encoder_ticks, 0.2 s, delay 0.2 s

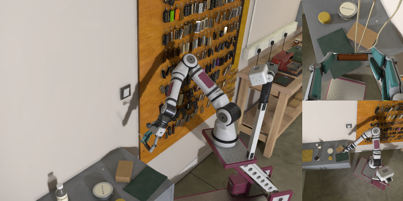R joints -119 -52 -101 130 81 -42 69, 663 14 220, 52 11 -85, 22 -98 1, 78. Torso joints 538. Camera 989 1332 1381, -21 -82 -53, -97 25 1
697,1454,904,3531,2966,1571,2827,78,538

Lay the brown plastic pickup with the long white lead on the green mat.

512,1360,784,3442,2999,1516,2799,69,538
